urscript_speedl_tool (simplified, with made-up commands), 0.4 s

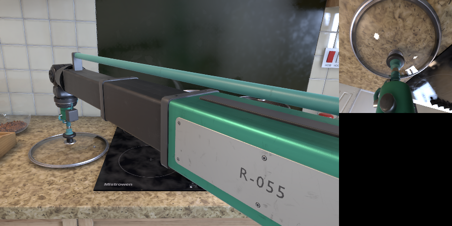R -317 349 770, 0 100 0, 67 0 74, 0. Camera 404, 1 32 95, 100 -4 0

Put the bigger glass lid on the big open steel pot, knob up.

speedl(in_tool([0.002, 0.000, -0.097, 0.00, 0.00, 0.00]), a=5)
rq_move(255)
